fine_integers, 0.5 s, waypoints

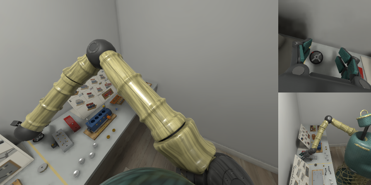R 749 337 88, 70 37 -61, 47 -89 0, 83. Base. Camera 124 -46 623, 68 -43 -60, -53 -85 0
74889,33661,8796,-25706,-6359,-12603,8303,0,0,0

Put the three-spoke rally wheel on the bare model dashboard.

74876,35774,5269,-25464,-6517,-12757,8302,10,0,3
